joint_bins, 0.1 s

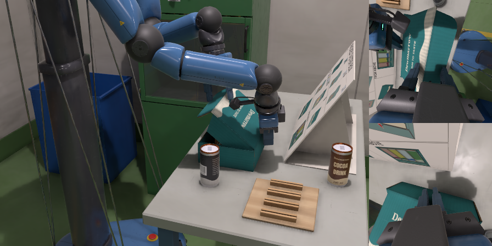R joints -12 26 55 22 -77 -7, 569 -24 906, 0 38 -93, 26 -89 -36, 14. L joints -31 -1 112 1 -97 -59, 413 10 1007, 20 -14 -97, -98 0 -20, 54. Torso joints 845. Base. Camera 725 -1092 1447, -33 85 -42, 94 35 -2

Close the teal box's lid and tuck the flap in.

128 128 128 128 128 128 37 127 125 125 126 139 128 146 128 128 128 128
